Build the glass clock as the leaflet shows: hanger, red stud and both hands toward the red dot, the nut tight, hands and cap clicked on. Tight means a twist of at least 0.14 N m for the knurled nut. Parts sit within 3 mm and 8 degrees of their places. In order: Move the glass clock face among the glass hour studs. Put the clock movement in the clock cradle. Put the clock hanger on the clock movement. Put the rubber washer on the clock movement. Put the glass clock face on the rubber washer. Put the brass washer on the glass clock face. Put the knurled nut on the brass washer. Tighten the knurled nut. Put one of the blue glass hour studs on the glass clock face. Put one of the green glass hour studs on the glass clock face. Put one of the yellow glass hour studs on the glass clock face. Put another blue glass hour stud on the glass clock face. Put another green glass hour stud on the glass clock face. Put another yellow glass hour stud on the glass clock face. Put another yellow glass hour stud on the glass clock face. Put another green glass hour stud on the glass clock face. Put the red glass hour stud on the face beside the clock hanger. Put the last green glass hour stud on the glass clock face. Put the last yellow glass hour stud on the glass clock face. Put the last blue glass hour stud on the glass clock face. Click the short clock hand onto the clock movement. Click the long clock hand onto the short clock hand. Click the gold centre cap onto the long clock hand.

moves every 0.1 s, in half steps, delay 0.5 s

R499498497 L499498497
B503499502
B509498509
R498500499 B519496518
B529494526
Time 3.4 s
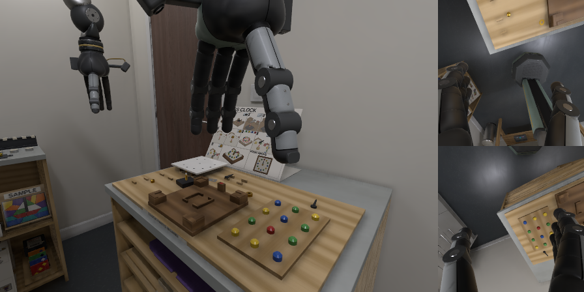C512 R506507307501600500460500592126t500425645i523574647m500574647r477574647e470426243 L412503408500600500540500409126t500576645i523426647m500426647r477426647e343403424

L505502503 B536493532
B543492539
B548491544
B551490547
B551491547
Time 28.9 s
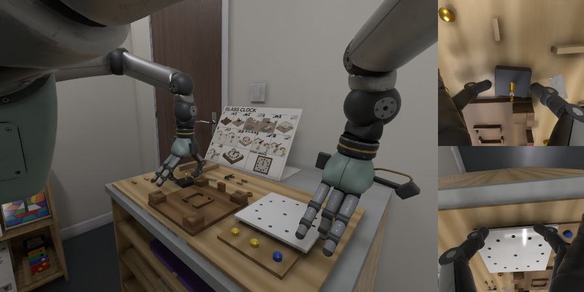C512 R558559346491599510429501430072t500454645i523603629m500544647r477603629e542465270 L472567422498600499581503559059t500539637i523397629m500462639r477397629e410466447

hold
Lt500499498m500501498
Lt500495493m500504493
hold
Lm500504494
Lt500499502i500501501m500503501r500501501
Lt500499505i500505505m500506502r500505505
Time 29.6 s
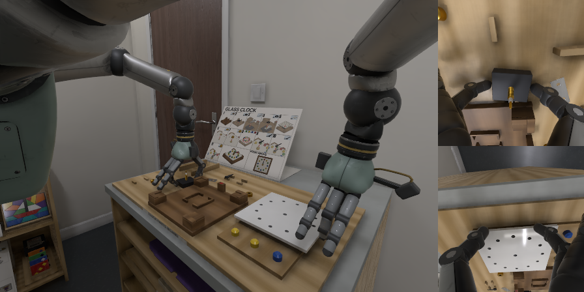C512 R558559345491599510429501430072t500454645i523603629m500544647r477603629e542465270 L472568422499600499581501559059t500539636i523397629m500463638r477397629e410466447

Li500506505r500506505
Lt500497500i500506505m500507497r500506505
L498498499t500496498i500506505m500506497r500506505
Li500506505r500506505
Lt500495498i500506505r500506505
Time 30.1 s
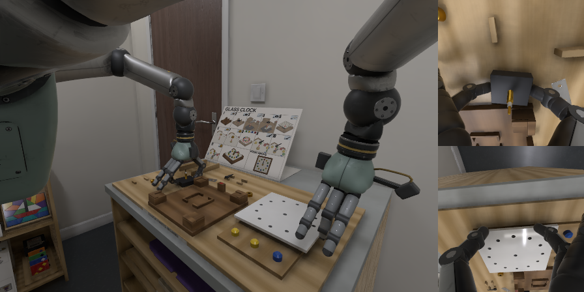C512 R558559346491599510429501430072t500454645i523603629m500544647r477603629e542465270 L472568422498600499581502559053t500536632i523397629m500465633r477397629e410467447

L496494500t500496499i500503502m500504499r500503502
L496478498500498500500t500497499
L500460496500492500500m500504499
L505444482500474500500e503470490
L511434465500454500500m500503499e513452479
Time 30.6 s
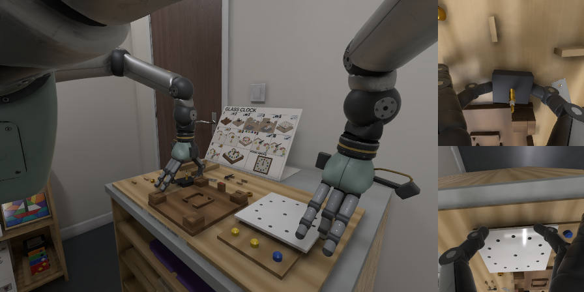C512 R558559346491599510429501430072t500454645i523603629m500544647r477603629e542465270 L472568422498600499581502559052t500537634i523407637m500467633r477407637e410467447

L516440450500436500500e521458477
L520458443500426500500e530464472
L519472440499418502500e534478472
L519480440499416502500e537496476
L520488438500416500500i500499499r500499499e539494472
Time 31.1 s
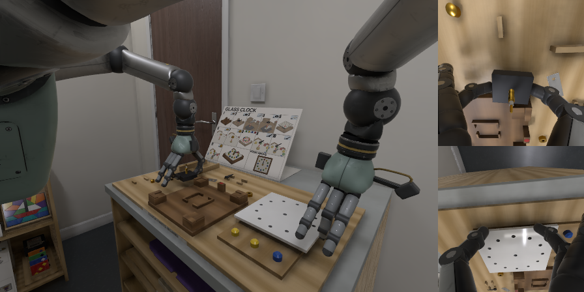C512 R558559346491599510429501430072t500454645i523603629m500544647r477603629e542466270 L473559419498600499572502570052t500537633i523409638m500467633r477409638e411459445

L521494437500414500500e543492468
L521502437500414500500e546508472
L519512440500418500500i500501501r500501501e546524476
L517528444500424500500e545524473
L515540454498436499500e539516471
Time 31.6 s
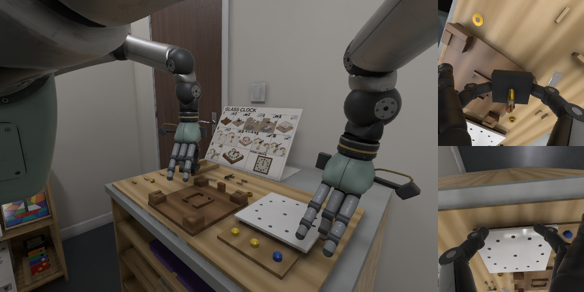C512 R558559345491599510429501430072t500454645i523603629m500544647r477603629e542466270 L479550403499600498508502600053t500537633i523409638m500466633r477409638e419454438

L507546472498460499500i500499499r500499499
L500540491
L496524498500498500500
L496508500i500501500r500501500
hold
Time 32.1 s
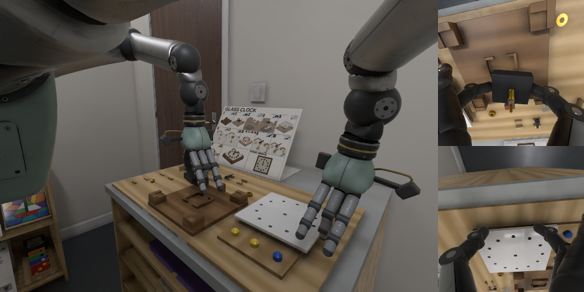C512 R558559345491599510429501430072t500454645i523603629m500544647r477603629e542466270 L485554387500600499438500578053t500536633i523408638m500466633r477408638e431457430

hold
hold
L497502501501500498500
L496506503
L496508503
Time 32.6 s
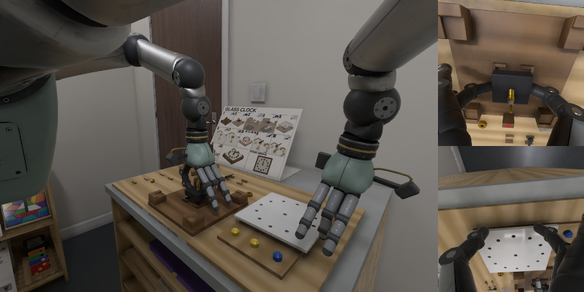C512 R558559346491599510429501430072t500454645i523603629m500544647r477603629e542465270 L486562385500600499429501570053t500536633i523409638m500466633r477409638e433461429

L497508501
L496510498
L496510498
L498498499
hold
hold
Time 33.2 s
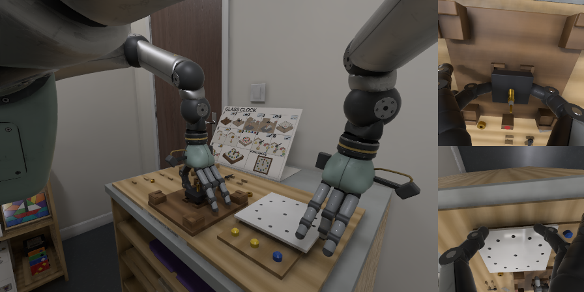C512 R558559346491599510429501430072t500454645i523603629m500544647r477603629e542465270 L486563386500600499429501570053t500536633i523409638m500466633r477409638e434462429

hold
hold
hold
hold
L497500501
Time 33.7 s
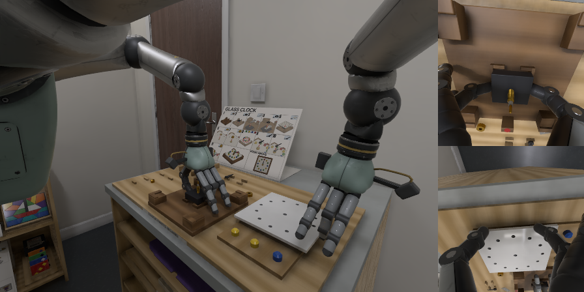C512 R558559345491599510429501430072t500454645i523603629m500544647r477603629e542466270 L486564385500600499429501571052t500536633i523409638m500466633r477409638e434462429

hold
hold
L498502499
L498506499
L497498501
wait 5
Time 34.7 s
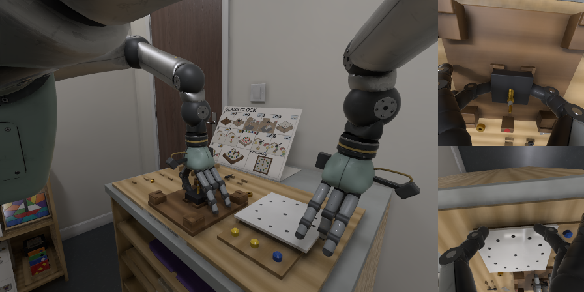C512 R558559346491599510429501430072t500454645i523603629m500544647r477603629e542465270 L486564386500600500429500571052t500536633i523409638m500466633r477409638e434462429

hold
L496500498
hold
L497500496
L499500497
hold
L499500502
L496500503
hold
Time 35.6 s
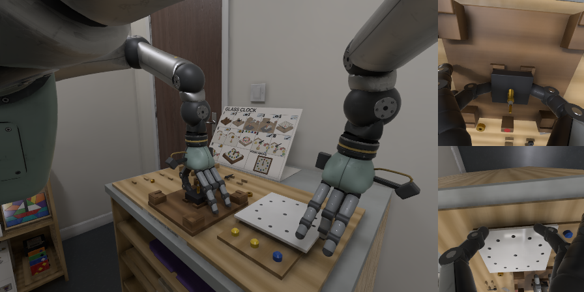C512 R558559346491599510429501430072t500454645i523603629m500544647r477603629e542465270 L486564385500600499429501571052t500536633i523409638m500466633r477409638e434462429

L495500502
hold
L496500500
L496500498
L497500496
hold
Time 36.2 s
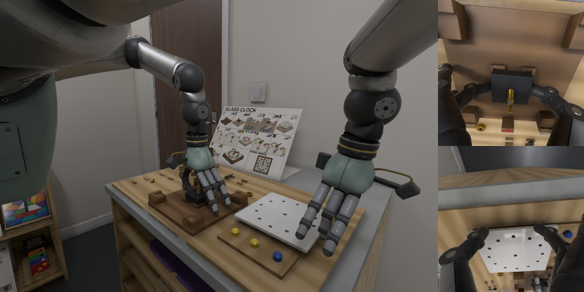C512 R558559345491599510429501430072t500454645i523603629m500544647r477603629e542465270 L486564385500600499429501571052t500536633i523409638m500466633r477409638e434462429

L498500499
L500500500
hold
L497500501
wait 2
L497502501
L497506501
L497498501
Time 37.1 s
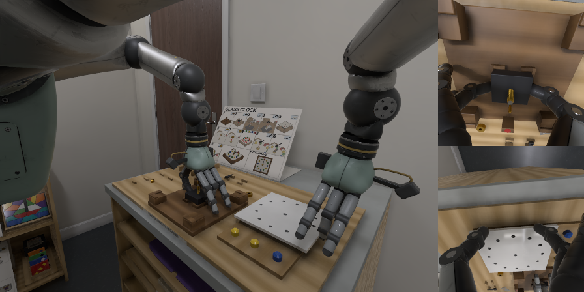C512 R558559345491599510429501430072t500454645i523603629m500544647r477603629e542465270 L486564385500600499429500571052t500536633i523409638m500466633r477409638e434462429

hold
hold
hold
hold
hold
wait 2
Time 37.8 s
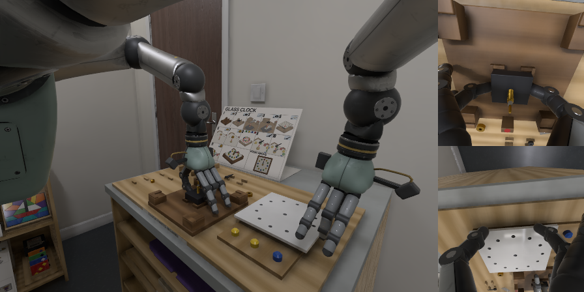C512 R558559346491599510429501430072t500454645i523603629m500544647r477603629e542466270 L486564385500600499429500571053t500536633i523409638m500466633r477409638e434463429

L497502501
hold
L496500503
hold
L496500500
hold
L496500498
L497500496
hold
L499500497
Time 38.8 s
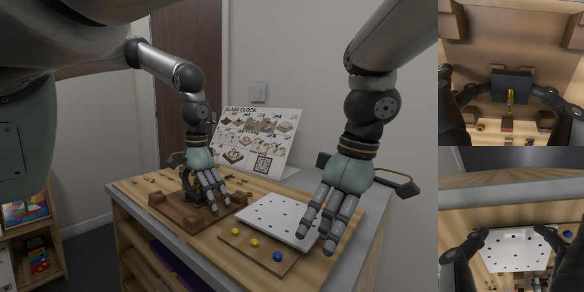C512 R558559346491599510429501430072t500454645i523603629m500544647r477603629e542465270 L486564386500600499429501571052t500536633i523409638m500466633r477409638e434463430

L501500498
L502500501
hold
L496502503
L496502504
L495500502
L496500500
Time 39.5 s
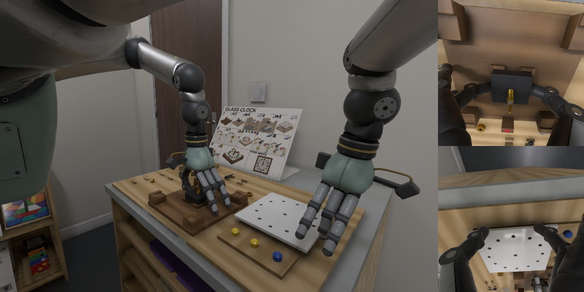C512 R558559346491599510429501430072t500454645i523603629m500544647r477603629e542465270 L486564385500600500429500571053t500536633i523409638m500466633r477409638e434463429

hold
hold
L496502500
L496506500
L496510498
